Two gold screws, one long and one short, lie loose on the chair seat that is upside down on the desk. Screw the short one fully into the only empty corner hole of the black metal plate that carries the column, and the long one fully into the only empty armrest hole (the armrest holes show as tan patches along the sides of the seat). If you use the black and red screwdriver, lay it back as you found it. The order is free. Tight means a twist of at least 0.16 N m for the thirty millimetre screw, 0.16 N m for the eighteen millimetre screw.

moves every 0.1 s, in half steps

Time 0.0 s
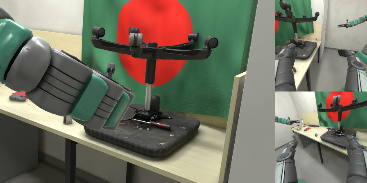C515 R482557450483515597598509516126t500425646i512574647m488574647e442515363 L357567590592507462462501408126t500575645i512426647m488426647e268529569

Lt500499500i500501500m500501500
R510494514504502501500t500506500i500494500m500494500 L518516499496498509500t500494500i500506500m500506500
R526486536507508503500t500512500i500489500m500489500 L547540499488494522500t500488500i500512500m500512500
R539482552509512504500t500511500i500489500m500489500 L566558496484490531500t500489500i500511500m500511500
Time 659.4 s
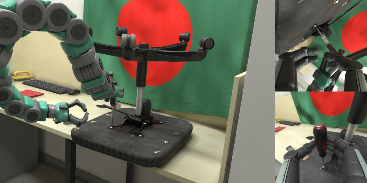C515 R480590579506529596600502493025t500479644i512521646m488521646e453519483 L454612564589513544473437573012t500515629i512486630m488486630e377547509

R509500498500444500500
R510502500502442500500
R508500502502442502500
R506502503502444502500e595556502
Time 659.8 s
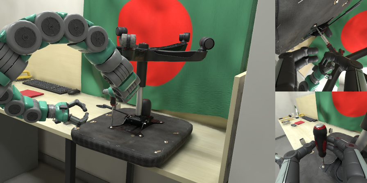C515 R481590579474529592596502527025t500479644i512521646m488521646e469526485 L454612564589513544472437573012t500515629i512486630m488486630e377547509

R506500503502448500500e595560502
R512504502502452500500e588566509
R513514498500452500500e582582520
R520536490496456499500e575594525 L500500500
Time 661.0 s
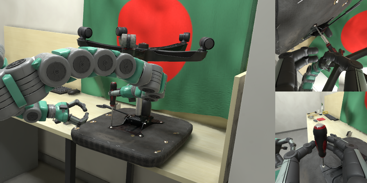C515 R482591579435529570573502568025t500479644i512521646m488521645e490543488 L454612564589513544473437573012t500515629i512486630m488486630e377547509

hold
hold
R498502500
hold
R498502500
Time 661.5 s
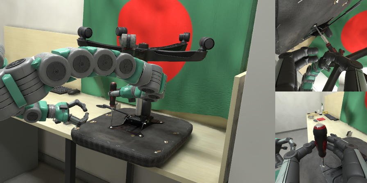C515 R482592579435529570573502568025t500479644i512521646m488521645e490543488 L454612564589513544473437573012t500515629i512486630m488486630e377547509

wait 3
R502500500
hold
R502498500
hold
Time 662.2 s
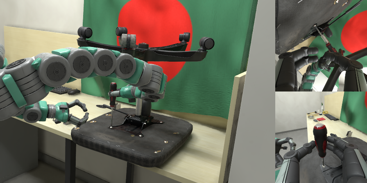C515 R482592579435529570573502568025t500479644i512521646m488521645e490543488 L454612564589513544473437573012t500515629i512486630m488486630e377547509

hold
hold
R498502502
hold
hold
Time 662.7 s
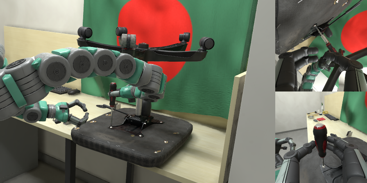C515 R482592579435529570573502568025t500479644i512521646m488521645e490544488 L454612564589513544473437573012t500515629i512486630m488486630e377547509

hold
hold
R502500498
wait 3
R500504500
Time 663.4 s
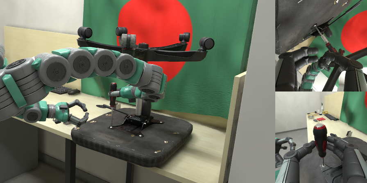C515 R482592579435529570573502568025t500479644i512521646m488521645e490544488 L454612564589513544473437573012t500515629i512486630m488486630e377547509

R500506500
R500506500
R500506500
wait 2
R498502500
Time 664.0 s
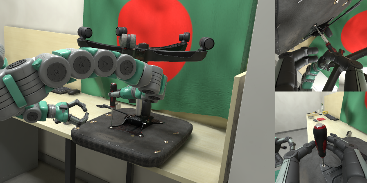C515 R482593579435529570573502568025t500479644i512521646m488521645e490544488 L454612564589513544473437573012t500515629i512486630m488486630e377547509

R498500502
hold
R500500500
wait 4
R500502500
R500504500
hold
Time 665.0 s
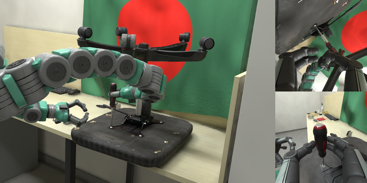C515 R482593579435529570573502568025t500479644i512521646m488521645e490544488 L454612564589513544473437573012t500515629i512486630m488486630e377547509

hold
R500500500
R500498500
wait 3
R500500500
R500502500
hold
R500502500
hold
hold
R500500500
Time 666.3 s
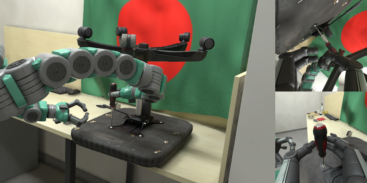C515 R482593579435529570573502568025t500479644i512521646m488521645e490544488 L454612564589513544473437573012t500515629i512486630m488486630e377547509

R500496500
hold
hold
hold
R500502500
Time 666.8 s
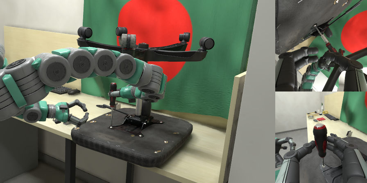C515 R482592579435529570573502568025t500479644i512521646m488521645e490544488 L454612564589513544473437573012t500515629i512486630m488486630e377547509

R500504500
R500504500
R500504500
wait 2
R500500500
R500498500
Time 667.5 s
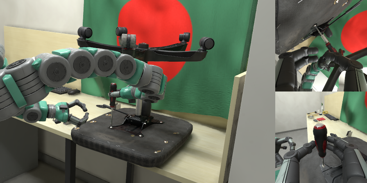C515 R482593579435529570573502568025t500479644i512521646m488521645e490544488 L454612564589513544473437573012t500515629i512486630m488486630e377547509

hold
hold
R500500502
R500502502498500502500
R500502502498502502500
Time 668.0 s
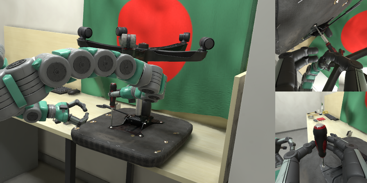C515 R482592579434529570573502568025t500479644i512521646m488521645e490544488 L454612564589513544473437573012t500515629i512486630m488486630e377547509

R500504500500504500500
R500504500500508500500
R498504498500510500500
R498504498500508500500
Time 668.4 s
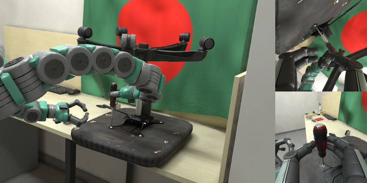C515 R482593579438529573577503564025t500479644i512521646m488521645e488542488 L454612564589513544473437573012t500515629i512486630m488486630e377547509

R498504500500506500500
R498504500
R496504499498504500500
R498504500498506500500
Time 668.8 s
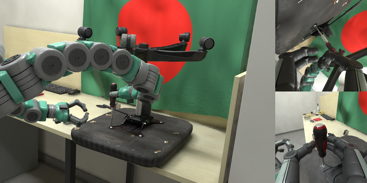C515 R482593579441529575579503562025t500479644i512521646m488521645e487540487 L454612564589513544473437573012t500515629i512486630m488486630e377547509

R498504500500506500500
R498504498500510500500
R498504498500514500500
R496504499500516500500
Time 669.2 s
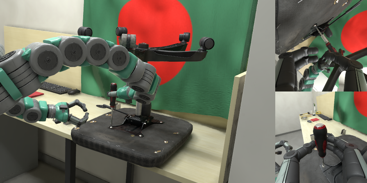C515 R482593579445529578582502557025t500479644i512521646m488521645e484536486 L454612564589513544473437573012t500515629i512486630m488486630e377547509

R494504499498518500500
R496504497498520500500
R496504497498522500500
R496504497500522500500
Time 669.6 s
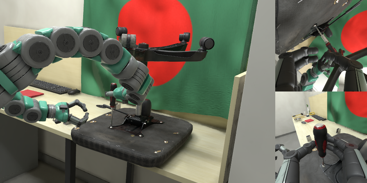C515 R481593579457529586590503544025t500479644i512521646m488521645e478531484 L454612564589513544473437573012t500515629i512486630m488486630e377547509

R496504499500522500500
R494502497498524500500
R494502499498524500500
R494504499498526500500
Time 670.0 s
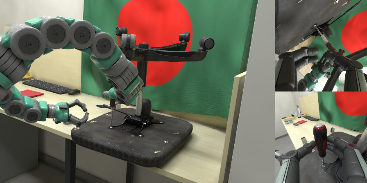C515 R481593578472529591596503529025t500479644i512521646m488521645e472527481 L454612564589513544473437573012t500515629i512486630m488486630e377547509

R498502500500526500500
R494502501500526500500
R496502501498526500500
R494502501498528500500
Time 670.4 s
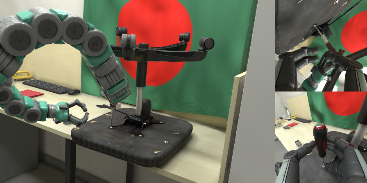C515 R481593578487528595599502513025t500479644i512521646m488521645e466524478 L454612564589513544473437573012t500515629i512486630m488486630e377547509

R496502499498528500500
R494502501500528500500
R494502501500528500500
R494502501500528500500
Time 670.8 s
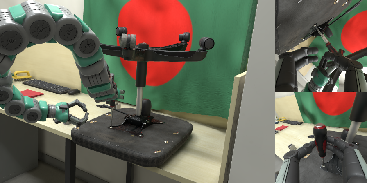C515 R480593578508529595600502491025t500479644i512521646m488521645e461524474 L454612564589512544473437573012t500515629i512486630m488486630e377547509

R492502500498526502500
R495502503498526500500
R495502503500528500500
R498502502500528500500
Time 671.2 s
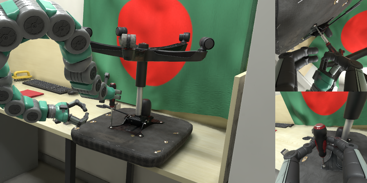C515 R479593578526529592596503472025t500479644i512521646m488521645e453521478 L454612564589513544473437573012t500515629i512486630m488486630e377547509

R498502502500528500500
R499502504500528500500
R497502504500528500500
R497502504500526500500
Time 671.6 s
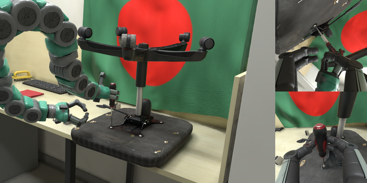C515 R478593579540529587590502457025t500479644i512521646m488521645e440518487 L454612564589513544473437573012t500515629i512486630m488486630e378547509

R498502502500526500500
R497502504500526500500
R497502504500524500500
R497502504500524500500
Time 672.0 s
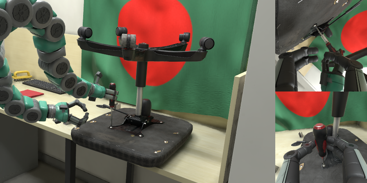C515 R478593579555529578582502442025t500479644i512521646m488521645e428517495 L454612564589513544473437573012t500515629i512486630m488486630e378547509

R499502504500524500500e443500544
R499502504500522500500e447502543
R499502504500520500500e452504538
R499502504500520500500
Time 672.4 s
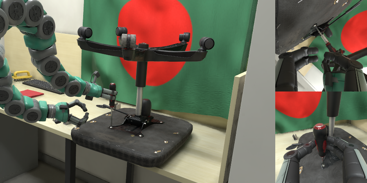C515 R477593579567529568571502430025t500479644i512521646m488521645e418517502 L454612564589513544473437573012t500515629i512486630m488486630e378547509

R499502506500518500500
R501502506500516500500
R501502504502516500500
R501502504502516500500
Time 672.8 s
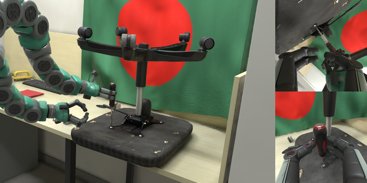C515 R477593579574529560562502422025t500479644i512521646m488521645e412518507 L454612564589513544473437573012t500515629i512486630m488486630e378547509

R500502502500514500500
hold
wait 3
R502500502
R502498502
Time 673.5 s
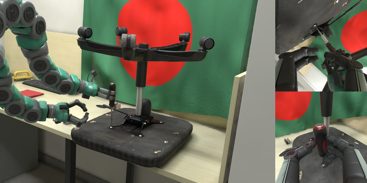C515 R477593579578529555557502418025t500479644i512521646m488521645e409518510 L454612564589513544473437573012t500515629i512486630m488486630e378547509

R504492503500498500500
R504488503500494500500
R506486501502484498500
R507488497502470498500e543488457
